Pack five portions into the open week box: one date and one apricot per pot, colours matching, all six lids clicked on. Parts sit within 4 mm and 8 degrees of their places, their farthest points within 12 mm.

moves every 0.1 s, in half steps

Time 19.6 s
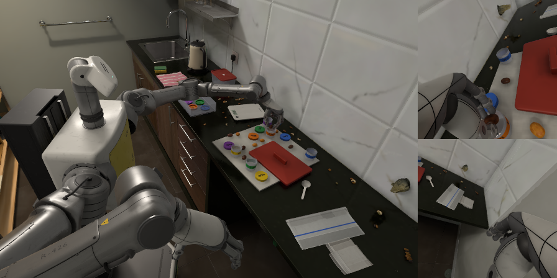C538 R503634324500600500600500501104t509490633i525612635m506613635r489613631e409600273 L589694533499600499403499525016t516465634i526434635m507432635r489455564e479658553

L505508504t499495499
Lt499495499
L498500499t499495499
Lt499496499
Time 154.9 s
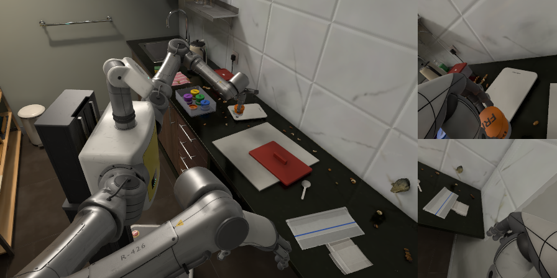C538 R527634324500600500600500501104t509490633i525612635m506613635r489613631e433600273 L545682560500600507482507402049t513484634i526420636m507418635r489454560e465616570

L404498558502494501500t499485498
L404498558504496501500t499485498
L404498558504496501500t499485498
L402498560503496499500t499485498e400458479
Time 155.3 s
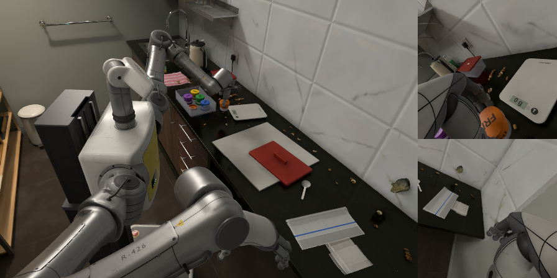C538 R527634324500600500600500501104t509490633i525612635m506613635r489613631e434600273 L526682572499600510485509402049t513484634i526420636m507418635r489454560e444606568

L402498560503496499500t499485498
L403498558503496499500t498485498
L404498558502494501500t498485498
L404498558503494499500t498485498
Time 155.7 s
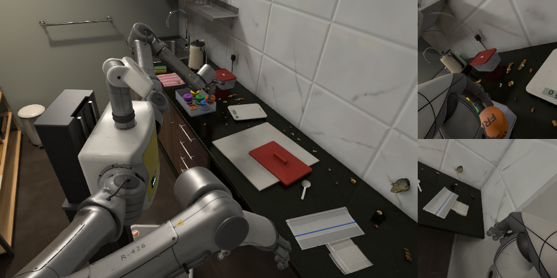C538 R527634324500600500600500501104t509490633i525612635m506613635r489613631e434600273 L506681584500599511488511401049t513484634i526420636m507418635r489454560e424597561

L404498558504496499500t498485498
L404500558504496499500t498485498e428472455
L407502557503496499500t498485498e436480457
L425506546503496499500t498485498m500507499
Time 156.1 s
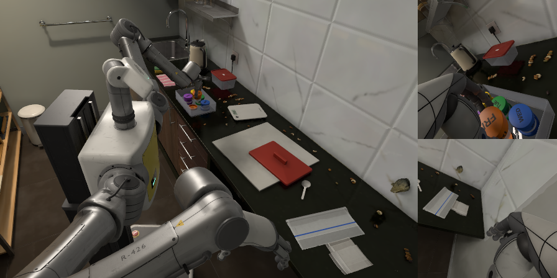C538 R527634324500600500600500501104t509490633i525612635m506613635r489613631e434600273 L487682596501599513491513401049t513484634i526420636m507418635r489454560e409591552

L446510531t498485498
L472508516t498485498
L487502507500498500500t498485498
Lt498485498
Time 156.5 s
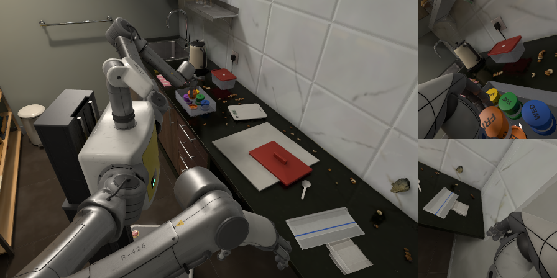C538 R527634324500600500600500501104t509490633i525612635m506613635r489613631e434600273 L482684599501599514492514401049t513484634i526420636m507418636r489454560e406590549

Lt498485498
L501502498t498485498
L503518499502500501500t498485498
L503536499503500503500t498485498
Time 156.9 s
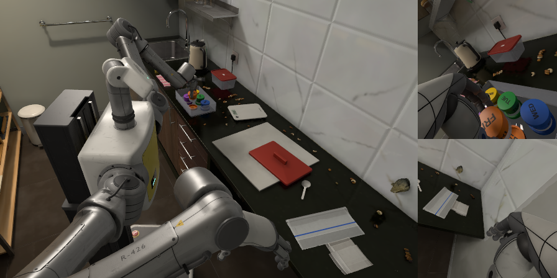C538 R527634324500600500600500501104t509490633i525612635m506613635r489613631e434600273 L482686599500599514492514401049t513484634i526420636m507418636r489454560e407590550

L503548499t498485498
L501548498t498485498
L498538499t498485498m501508498
L498528499t498485498i498507499
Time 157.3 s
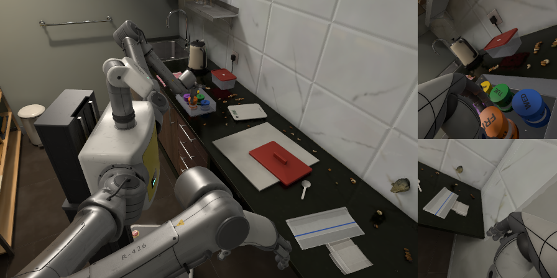C538 R527634325500600500600500501104t509490633i525612635m506613635r489613631e434600273 L482695599499599515492515401049t513484634i526420636m507418636r489454560e412593554

L498520499t498485498
L499512497t498485498
L497506495t498485498
L497502495498500499500t498485498
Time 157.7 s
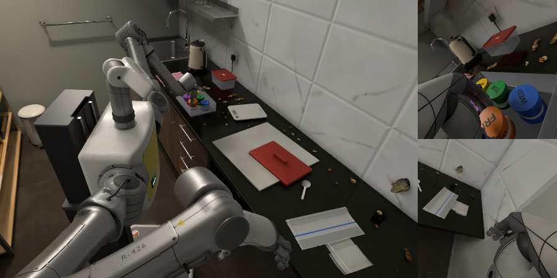C538 R527634324500600500600500501104t509490633i525612635m506613635r489613631e434600273 L482698598499599515492515401049t513484634i526420636m508418636r489454560e414594556

L497504503487500500500t498485498
L499504510479500502500t498485498
L501502511483500501500t498485498
Lt498485498
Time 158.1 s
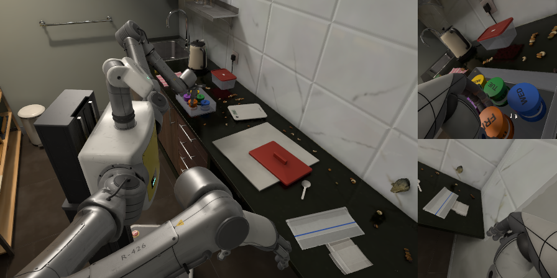C538 R527634325500600500600500501104t509490633i525612635m506613635r489613631e434600273 L483699600498600504492504400049t513484634i526420636m508418636r489454560e414594556

Lt498485498
Lt498485498
Lt498485498
Lt498485498i499507499
Lt499492499i500503499m500504499
Lt500501500i499500500m500501500
Li500499500m500499500
hold
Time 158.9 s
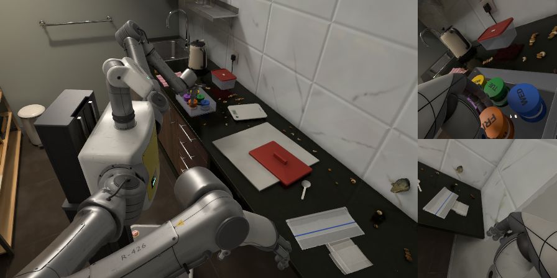C538 R527634324500600500600500501104t509490633i525612635m506613635r489613631e434600273 L483699600498600504492504400052t512487634i526418636m508417636r489454560e414594556

Lt500500499i500499500m500499500
Lt500501500i500498500m500499500
Lt499504500i500494500m500494500r500500501
Li500493500r500502505
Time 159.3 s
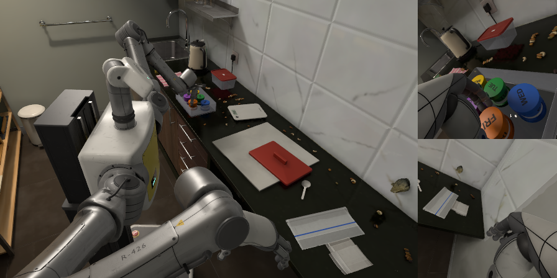C538 R527634324500600500600500501104t509490633i525612635m506613635r489613631e434600273 L483699600498600504492504400059t512489634i526414636m508413636r489454560e414594556

Lt500501500i500495499r500503507
Lt500498500m499499499r500503507
L499484497500502500500t500497500r500501506
L504458495500506500500i500501500r500500504e476490484
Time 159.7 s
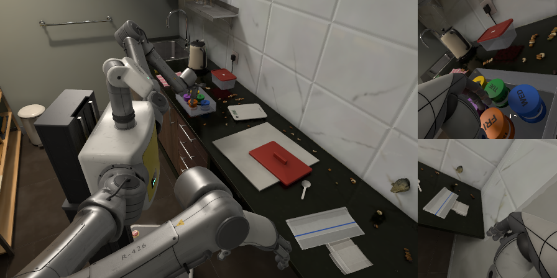C538 R527634325500600500600500501104t509490633i525612635m506613635r489613631e434600273 L483697599498600504491504400060t512488634i526411635m507411635r489457569e413593555

L525442481500512500500
L557448457500520500500r500500501
L582468439497524501500t501497500i500503500m500503500r500500501
L594486435497526501500t501493500i500506500m500507500
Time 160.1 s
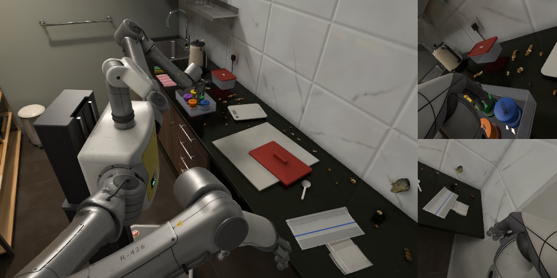C538 R527634324500600500600500501104t509490633i525612635m506613635r489613631e434600273 L495688590498600504478503403056t513486634i526413635m507413635r489457571e413592554

L598496434498526499500t502490500i500509500m500510500
L598498434498526499500t501494500i500506500m500507500
L595498431498524499500t500496500i499502500m500501500r500500499
L593498430498524499500t500501500m500501500r500499500
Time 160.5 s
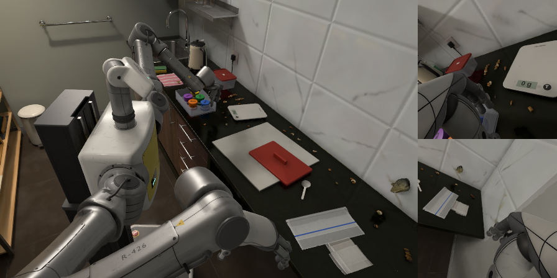C538 R527634324500600500600500501104t509490633i525612635m506613635r489613631e434600273 L516688577499600503461502408042t514478634i525420635m507420635r489457571e425597561

L590498425498522499500t500498500i500503500m500504500
L587498422498522499500t501496500r500500501
L582500417498522499500t500499500i500501500m501500500
L579500414499522497500t500495499i500501500m500501499r500500499
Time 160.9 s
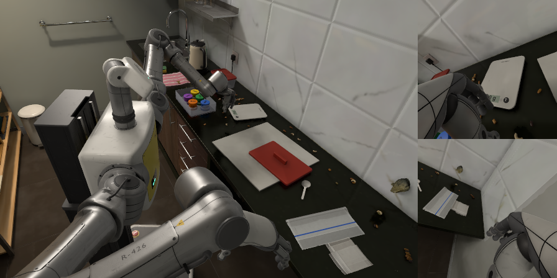C538 R527634324500600500600500501104t509490633i525612635m506613635r489613631e434600273 L534688561499600502447501415037t514476634i525423635m507423635r489456572e440605567

L577498413499520497500t500499500m500501500r500500499
L577496413498520499500i500500501m500501500
L578498411498520499500t500495500i500502500m500502500r500500499
L578498411498518499500t500500501i500501500m500500501r500500501
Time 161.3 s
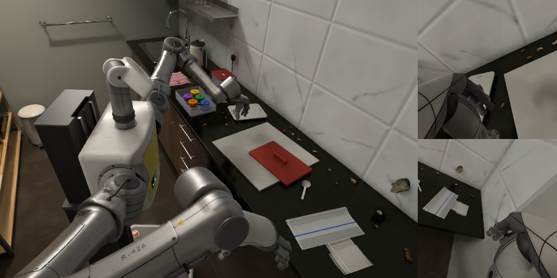C538 R527634324500600500600500501104t509490633i525612635m506613635r489613631e434600273 L551688543499600501435501424032t515472634i525424635m507425635r489456570e459614570

L577500413498516499500e602538490
L577498413499516497500t500502500e603530480
L573498407501516498500t500501500
L568498404501516498500
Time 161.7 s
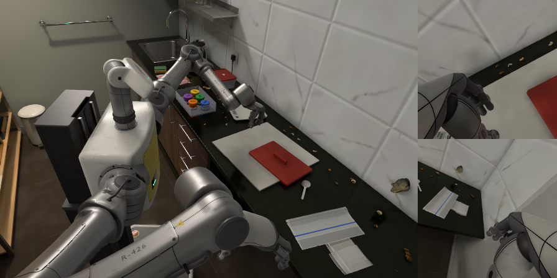C538 R527634324500600500600500501104t509490633i525612635m506613635r489613631e434601273 L567688525500600501427501431034t514474634i525424635m507424636r489456572e480621567

L564498403498514499500
L558498401498514499500
L557498398498512499500
L555498396499510497500e591518442
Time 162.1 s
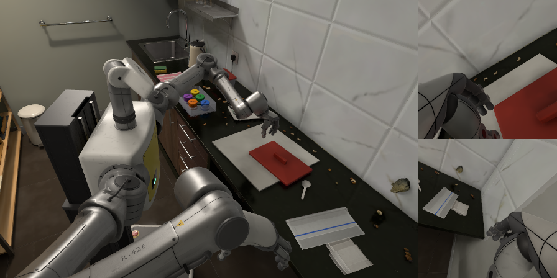C538 R527634324500600500600500501104t509490633i525612635m506613635r489613631e434601273 L580688504499600500421500438034t514474635i525424635m507424636r489456572e500627558

L555500396499510497500
L555504398501508498500
L546516414500506500500
L533528441
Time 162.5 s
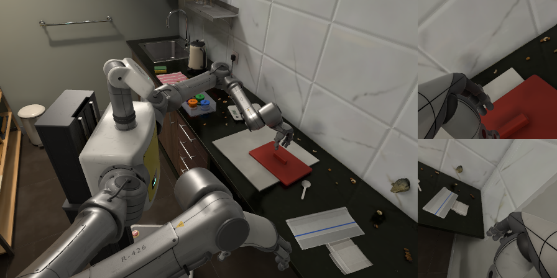C538 R528634324500600500600500501104t509490633i525612635m506613635r489613631e433601273 L591690485499600501418500442034t514474635i525424635m507424636r489456572e517631544

L516530469499502497500
hold
hold
hold
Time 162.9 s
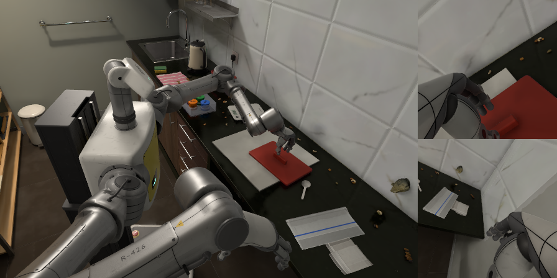C538 R527634324500600500600500501104t509490633i525612635m506613635r489613631e433601273 L592694482500600500418500443034t514474635i525424635m507424636r489456572e520634541

hold
L499516502
L499532504
L497540503499500502500
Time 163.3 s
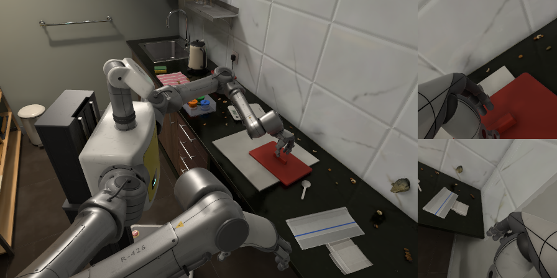C538 R527634324500600500600500501104t509490633i525612635m506613635r489613631e433601273 L593698483500600500418500443034t514474635i525424635m507424636r489456572e520636541

L497536503t501497499i500501500m500503499
L497530501t501494500i500505500m500506500e506512495
L497522501t502491500i500508500m500509500
L499508502t502489500i500510500m500510500
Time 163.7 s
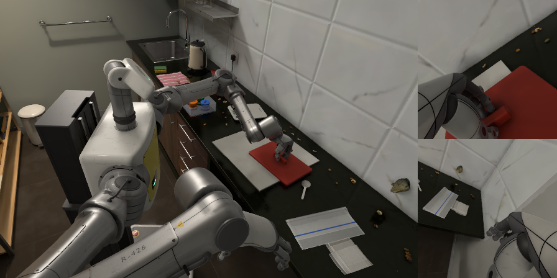C538 R527634324500600500600500501104t509490633i525612635m506613635r489613631e433601273 L592704482500600500418500443021t516468634i526430635m507431636r489456572e521639541

Lt501496500m500506500
Lt500502500i500505500m500505500
Li500505500m500501500
Li500505500
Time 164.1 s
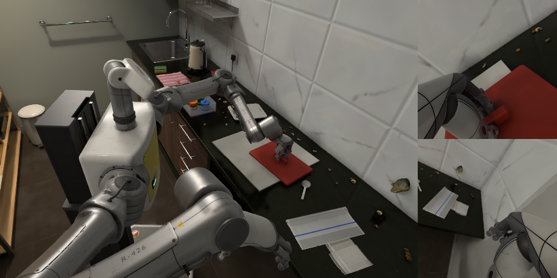C538 R527634324500600500600500501104t509490633i525612635m506613635r489613631e434601273 L593704483500600500418500443015t515468634i526437636m507436636r489456572e521639541

Li500506500
Lt501491498i499503499m500505498r500500499
Lt502481495i498506497m499509496r500500497
Lt503475491i498509495m499511494
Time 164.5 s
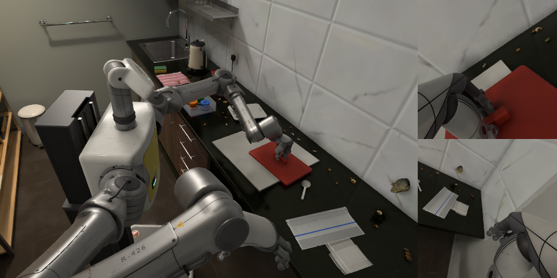C538 R527634324500600500600500501104t509490633i525612635m506613635r489613631e433601273 L592704483500600500418500443011t516466634i525439635m507439635r489456570e521639541

Lt502477492i498510495m499510495r500500497
Lt502478492i498511495m500511495r500500497
Lt502478493r500500497
Lt502478493r500500497
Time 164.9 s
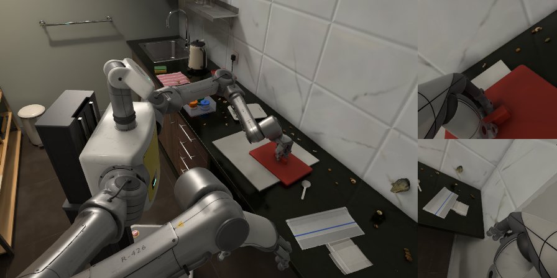C538 R527634324500600500600500501104t509490633i525612635m506613635r489613631e433601273 L593704483500600500418500443010t516465634i525439635m508439635r489456566e521639541

Lt502478492i498511496r500499497
Lt501478492r500499497
L497494501t501478492r500499497
L497472501t501478492r500499497
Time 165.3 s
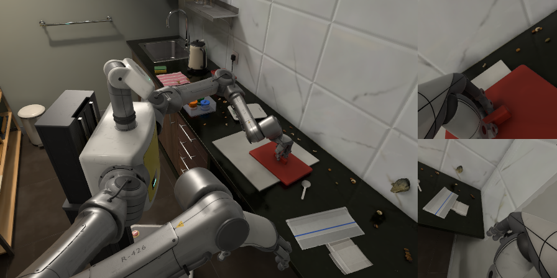C538 R527634324500600500600500501104t509490633i525612635m506613635r489613631e433601273 L592703483499600500418500443010t516465634i526439635m508439635r489455562e521639541

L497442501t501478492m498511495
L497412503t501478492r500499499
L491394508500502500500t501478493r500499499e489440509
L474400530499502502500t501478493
